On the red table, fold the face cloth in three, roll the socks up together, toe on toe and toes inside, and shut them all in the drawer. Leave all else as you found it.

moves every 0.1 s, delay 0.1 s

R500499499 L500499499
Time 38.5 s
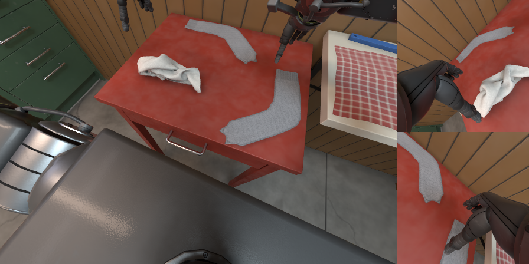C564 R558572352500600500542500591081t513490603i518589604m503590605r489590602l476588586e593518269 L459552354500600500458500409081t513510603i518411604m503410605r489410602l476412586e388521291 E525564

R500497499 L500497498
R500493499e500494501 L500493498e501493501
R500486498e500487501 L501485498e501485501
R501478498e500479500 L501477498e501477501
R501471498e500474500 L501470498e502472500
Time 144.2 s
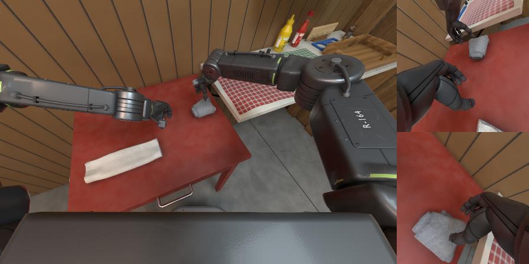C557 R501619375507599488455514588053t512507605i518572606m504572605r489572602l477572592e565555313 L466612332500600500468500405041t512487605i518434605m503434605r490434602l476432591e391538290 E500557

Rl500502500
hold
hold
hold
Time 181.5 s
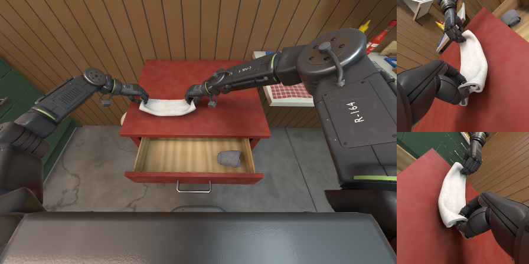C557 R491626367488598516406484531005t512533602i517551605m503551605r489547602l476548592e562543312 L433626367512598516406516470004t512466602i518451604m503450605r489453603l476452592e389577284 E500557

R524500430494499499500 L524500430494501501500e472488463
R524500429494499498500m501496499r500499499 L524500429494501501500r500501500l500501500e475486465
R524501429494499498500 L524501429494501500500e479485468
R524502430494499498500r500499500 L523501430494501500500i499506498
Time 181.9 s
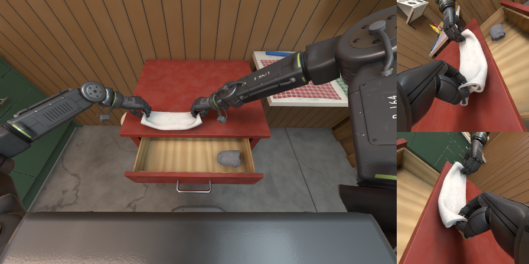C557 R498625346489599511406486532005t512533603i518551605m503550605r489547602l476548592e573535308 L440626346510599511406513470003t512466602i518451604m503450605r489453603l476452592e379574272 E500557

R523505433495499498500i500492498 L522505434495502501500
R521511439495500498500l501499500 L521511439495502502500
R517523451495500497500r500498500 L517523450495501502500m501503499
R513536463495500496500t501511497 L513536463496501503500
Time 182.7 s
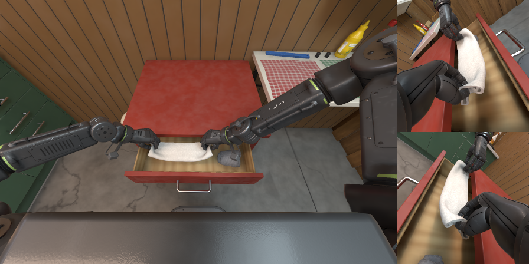C557 R508641316496600501405496532005t513532603i518550605m504550605r489546603l477547592e580541307 L449641317505600502405505470003t512466602i517451604m504450605r489454603l476453592e375574262 E500557

R501558496499500497500t502512495l500499500 L501557496499500503500
R501551497500500498500 L501551497i500507498
R501545498 L501545498501500502500r500501500e513520509
R501540499t502512496 L500540499
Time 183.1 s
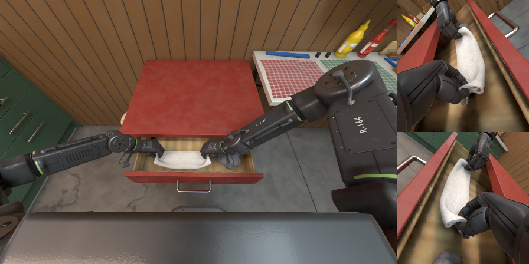C557 R508660315500600500405500532005t513532603i518550605m504549605r489545602l477545592e577558309 L450660316501600500405501470003t512466603i518451604m504450605r489454603l476453592e379583265 E500557

R502528499t501508498i500494498m500498499r500501500l500502500 L499527499t501495498i499504499m500502499r500499500l500498500
R504515499t501500500i500499499m500501500r500505500l500505500 L497515499t500503501i500499500m499499500r500495500l500495500
R505505499500500500500t500489501i500507500m500508500r501509500l500510500 L496505499t500513502i500491501m499492501r500488500l500490500
R505501499t500486501i500510500m500511500r501512500l500511500 L496501499500500500500t500515501i500488500m500490500r500490499l500488500
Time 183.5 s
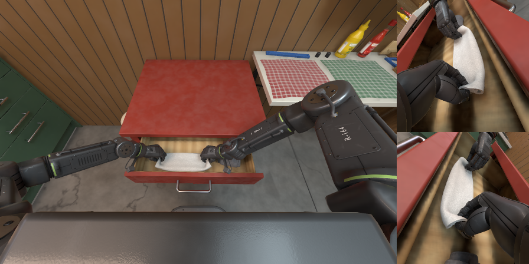C557 R509670314500600500405500532006t513532604i518551605m504550605r489547602l477547592e577568308 L449670315500600500405500470005t512467603i518451605m504449605r489453603l476451592e382587266 E500557

R504500499t500486500i500510500m500511500r500510500 Lt500513501i500489500m500490500r500492499l501491500
Rt500494500i500508500m499508500r500507500l500507500 Lt500506500i500492500m500493500r500494500l501495500
Rt500499500l500505500 Lt500501500i500495500m500495500
Ll500499500
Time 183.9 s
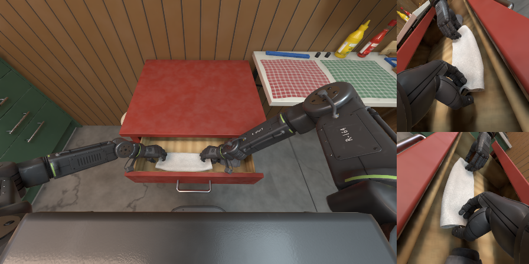C557 R510670315500600500405500532032t513517604i518561605m504562605r489559602l477559592e578568308 L448670316500600500405501470031t512482605i518439605m503439605r489442602l477439592e382587266 E500557

Rm500501500 L500499499m500499500
Rm500500501 Li500500501
Ri500499500m500499501 Li500501501m500501501
Lm500502500
R500500500i500499500m500498500 L500500500i500502500m500502500
Ri500498500 Lm500502500
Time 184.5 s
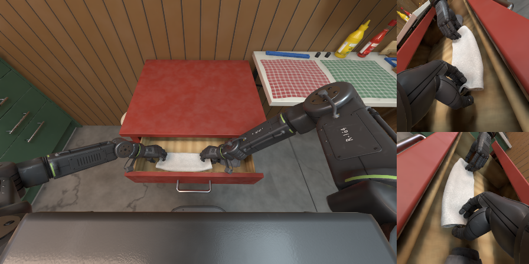C557 R510670315500600500405500532031t513518605i518562605m503562606r490561602l477562592e578568308 L448670316501600500405501470031t512482604i518438606m503438605r489440602l477438592e382587266 E500557

R500500500 Li500502500m500502500
Rm501498500 Lm500502500
Ri500499500m501498499 Lm500502500
Li500501500m500502500
Ri500499500
L500500499
R502496499499500498500m499500500 L498497499499500503500
R507490499498500494500e488478508 L493490499498500507500i500500499
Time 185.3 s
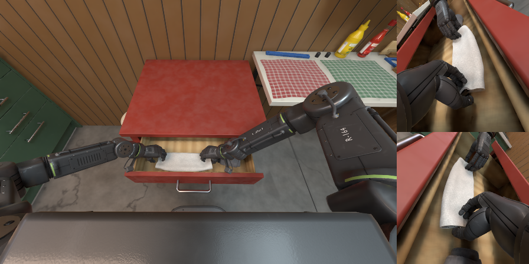C557 R510670315500600500405500532029t513518605i518560605m504560605r490560602l477562592e578568308 L448670316500600500405500470029t512482604i518440606m503440605r489440602l477438592e382587266 E500557

R510481500497500491500e490470508 L489482500497500510500
R512473500497500490500e494465506 L487473500497500511500
R510462499e504461502 L490462500i500499500m500499500
R508450498499500498500e511455496 L494449500499500502500
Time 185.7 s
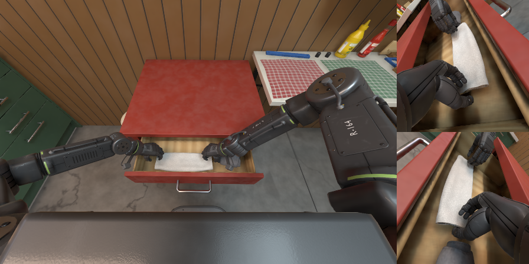C557 R513664315509600497406509532029t513518605i518560605m503560605r490561602l477562592e576560310 L445665316491600497405491471029t512482604i518440605m503441605r489439602l477438592e381583266 E500557

R505440498501500502500m500501501e516451492 L497440499501500498500
R502435498501500505500e521450487 L499435498501500495500
R501444498501500505500 L500443498501500495500
R500463498 L501463499
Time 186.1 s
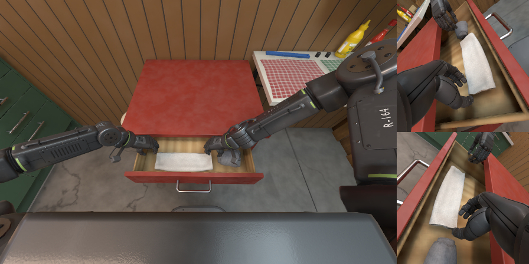C557 R514646315507600498406507533029t513518605i518560605m503561606r490561602l477562592e581546308 L443646316492600498405492470029t512482604i518440605m503440605r489439602l477438592e376575263 E500557

L501482499500501498500
L501493500
hold
hold
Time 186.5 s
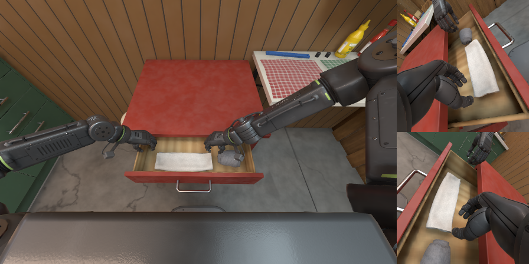C557 R514640315505600498406505532029t513518605i518560605m503561606r490561602l477562592e583539305 L443640316495600498405494471029t512482604i518440605m503440605r489439602l477438592e374571261 E500557

R501499499
R508492501501504501500 L502500494503497498500t500498500m500501500r500501500
R520479504501511502500 L504500485509493495500t501494499i500502500m500502499
R531467506502518503500e545487469 L506500477514490492500t500499500i500499501m500501500r500501500l500501500
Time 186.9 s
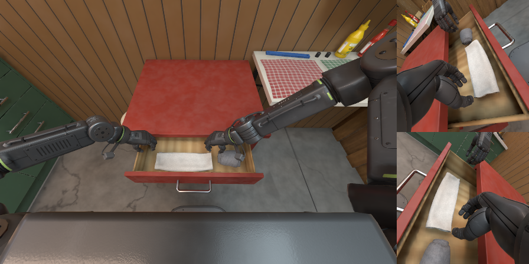C557 R515639315505600498406505534029t513518605i518560605m503561606r490561602l477562592e584538305 L444640315496600500405496469028t512481604i518440605m503440605r489440602l477438592e374571261 E500557

R538460507502523503500e556489458 L507499471518488490500t500496499i500502500m500501500r500501500
R540460507502523503500e554492454 L508499470518488490500t500501500i500501500r500501500l500502500
R539465508501521502500e546494455 L509499471517489490500t500499500i500502500r500501500
R536470508500519501500e537497459 L509499474515491490500t500494499i500503499m500502499r500502500l500502500
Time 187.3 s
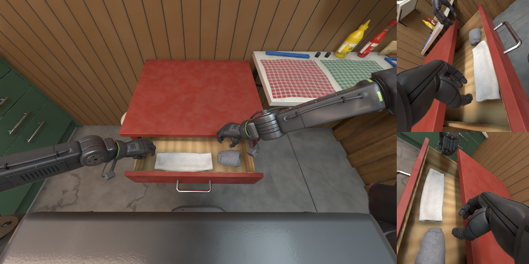C557 R526627318501600500417501555029t513518605i518560605m503561606r490561602l477562592e599535294 L445640308503598518410511457024t513478604i518441605m503441605r489441602l477440592e370567252 E500557

R534474509500518501500e532500461 L509500475514492491500t500501500i500501500m500501500r500501500l500501500
R534475509500518500500e530502461 L508500475513492491500t500497500i500502500m500502500e498501479
R535476509500518500500e528506461 L508500476513492492500t500503501i500500501m500501501r500501500e499506479
R528481507500514500500e521507469 L508502474514490492500t500498500m500500501
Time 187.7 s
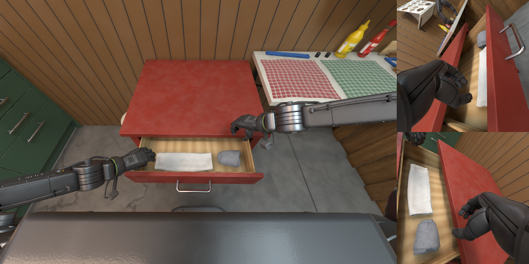C557 R537618321500600500429500571029t513518605i518560605m503561606r490561602l477562592e611534280 L448640301510594533416526451020t513475604i518443605m503443605r489442602l477441592e369566244 E500557

L509504471515487491500t500502501
R508495502 L510506468515483491500
L511508466514481491500
L512510465513479492500t500501500
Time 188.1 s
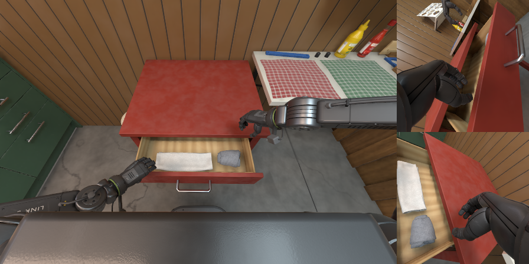C557 R543615323499600500436499577029t513518605i518560605m503561606r490561602l477562592e616536273 L450642293511587549427540445022t513477605i518443606m503443606r489443602l477441592e370570238 E500557

L512513465512478493500
L510519468511477493500
L509526473511478492500
L506539482511480489500
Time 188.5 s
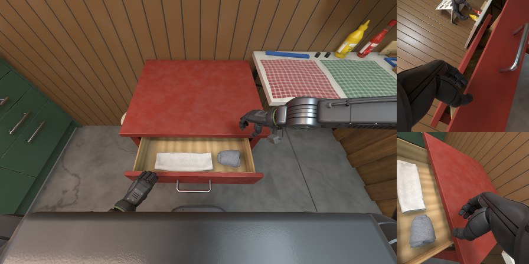C557 R543615323500600500437500577029t513518605i518560605m503561606r490561602l477562592e616536273 L453647283505579561446554435023t513478605i518443606m503443606r489443602l477441592e375583226 E500557

L505552492512482487500
L504555504511485487500
L503549516509488489500
L502535530506492493500
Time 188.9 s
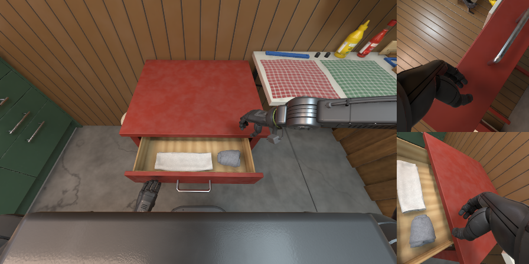C557 R543615323500600500437500577029t513518605i518560605m503561606r490561602l477562592e616536273 L454662282501570572467568435023t513478605i518443606m503443606r489443602l477441592e387600216 E500557

L501520542503496496500
L500509551
L500504556m500498500
L500501558m500497500
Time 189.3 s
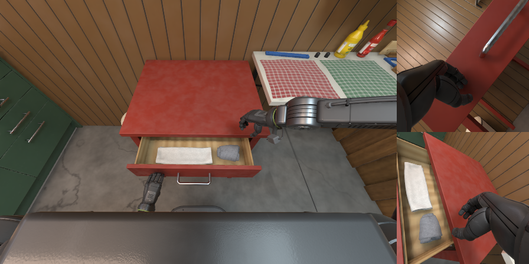C557 R543615323500600500437500577029t513518605i518560605m503561606r490561602l477562592e616536273 L455669295501566575473572436021t513478605i518443606m504445605r489443602l477441592e395609220 E500557

L500501557
L501500556
L501500554m499496502
L501499548
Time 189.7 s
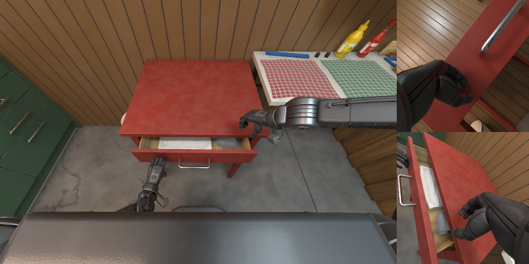C557 R543615323500600500437500577029t513518605i518560605m503561606r490561602l477562592e616536273 L455669313501566575473572436022t513478605i518443606m504445604r489443602l477441592e398614227 E500557

L500499540
L500499533
L500499527
L499499522
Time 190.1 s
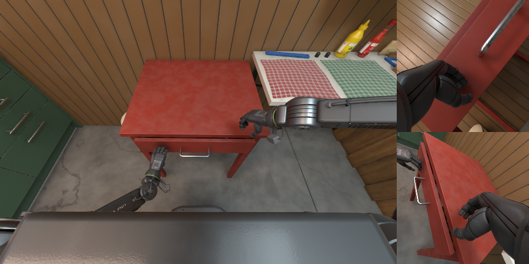C557 R543615323500600500437500577029t513518605i518560605m503561606r490561602l477562592e616536273 L455669325501567575473572436022t513478605i518443606m503444605r489443602l477441592e401617234 E500557

L499499517m500496501
L499499511
L500499506m500496500
hold
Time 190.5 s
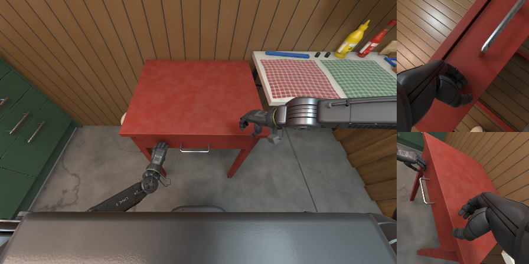C557 R543615323500600500437500577029t513518605i518560605m503561606r490561602l477562592e616536273 L455669330501567574473572436022t513478605i518443606m503444606r489443602l477441592e402618238 E500557

hold
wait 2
L500499501m500495502
L500500503m500494502
L500500504
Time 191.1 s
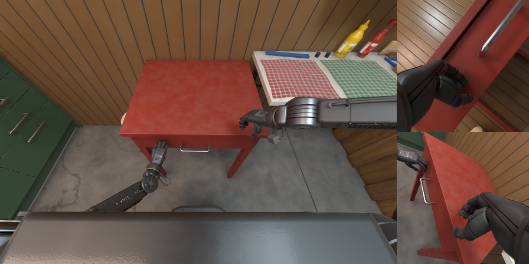C557 R543615323500600500437500577029t513518605i518560605m503561606r490561602l477562592e616536273 L455669331501567574473572436022t513478605i518443606m503444605r489443602l477441592e403618238 E500557

L500499504
L500499503
L500499503
L500500503
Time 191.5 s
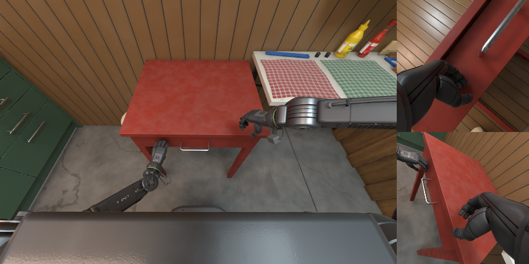C557 R543615323500600500437500577029t513518605i518560605m503561606r490561602l477562592e616536273 L455669332501567575473572436022t513478605i518443606m504444605r489443602l477441592e403618239 E500557

L500500504
L500500504
L500500504
L500500504
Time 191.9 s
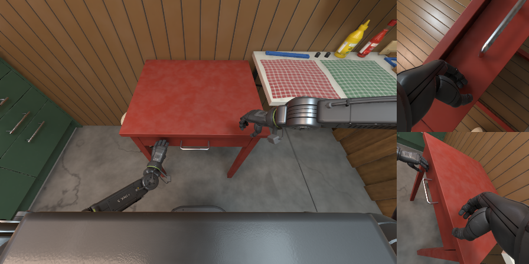C557 R543615323500600500437500577029t513518605i518560605m503561606r490561602l477562592e616536273 L455669334501567575473572436022t513478605i518443606m504443605r489443602l477441592e403618240 E500557

L500499504
L500499504
L500500505
L500500499m499494501
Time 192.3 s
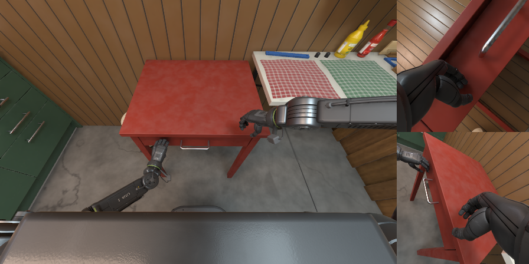C557 R543615323500600500437500577029t513518605i518560605m503561606r490561602l477562592e616536273 L455669335501566575473572436021t513478605i518443606m504445605r489443602l477441592e403618241 E500557

hold
Lm499493502
Lm499493502
L499500500
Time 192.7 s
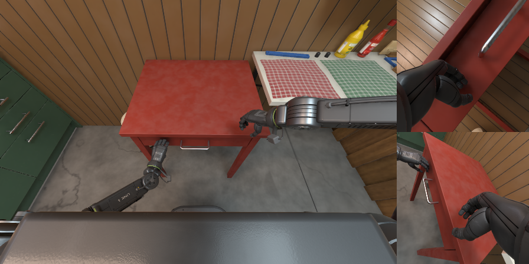C557 R543615323500600500437500577029t513518605i518560605m503561606r490561602l477562592e616536273 L456669334501567575473572436022t513478605i518443606m503444605r489444602l477441592e403618240 E500557

hold
L498498495t500503500i500498500m500491501r500496500l500498500
L495494479m500491501
L492489462t500503500i500497500m500491501l500497500
L489487448t500504500i500496500m500497500r500497500l500496500
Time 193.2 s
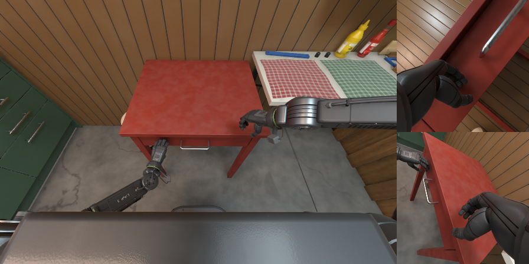C557 R543615323500600500437500577029t513518605i518560605m503561606r490561602l477562592e616536273 L455668333501567575473572436028t512480605i518442606m503437606r489441602l477439592e402618239 E500557

L488485442m500502499r500497500
L488484440t500505500i500495500m500500499r500495500l500495500
L489486445m500500499
L493490461
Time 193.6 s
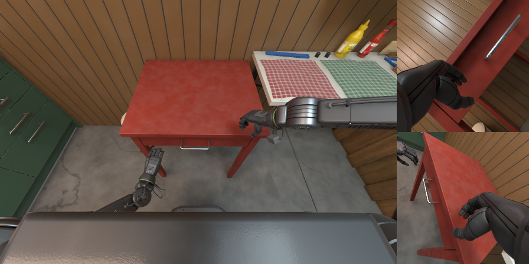C557 R543615323500600500437500577029t513518605i518560605m503561606r490561602l477562592e616536273 L451664316501567574473572436035t512484605i518437606m503435606r489437602l477435592e395611229 E500557

hold
hold
hold
hold
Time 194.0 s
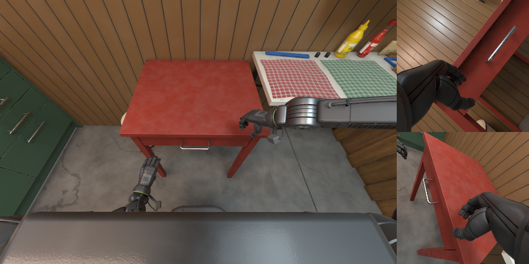C557 R543615323500600500437500577029t513518605i518560605m503561606r490561602l477562592e616536273 L450662307501567574473572436039t512486605i518435606m503435605r489434602l477432592e391607224 E500557

hold
hold
hold
hold
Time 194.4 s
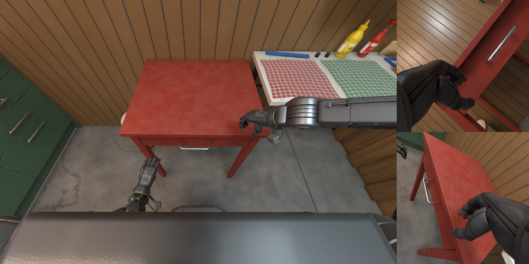C557 R543615323500600500437500577029t513518605i518560605m503561606r490561602l477562592e616536273 L450662306501567574473572436039t512486605i518435606m503435605r489434602l477432592e391607224 E500557

hold
hold
hold
hold
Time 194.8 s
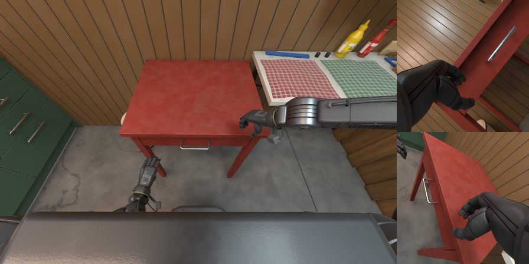C557 R543615323500600500437500577029t513518605i518560605m503561606r490561602l477562592e616536273 L450662306501567574473572436039t512486605i518435606m503435605r489434602l477432592e391607224 E500557

done
